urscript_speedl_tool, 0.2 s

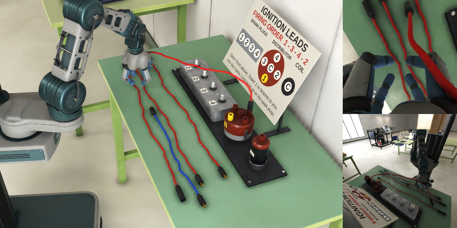R -129 1139 1539, 2 98 21, 65 15 -74, 43, tips 0 -31 158, 31 0 157, 0 31 157, -31 0 157. Base. Camera 1204, 0 65 76, 100 0 0

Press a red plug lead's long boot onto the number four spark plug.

speedl(in_tool([-0.042, -0.113, -0.084, -0.40, -0.48, -0.64]), a=5)
rq_move(186)
set_thumb([0.000, 0.000, 0.000])
set_index([0.000, 0.000, 0.000])
set_middle([0.000, 0.000, 0.000])
set_ring([0.000, 0.000, 0.000])
set_base([0.000, 0.000, 0.00])
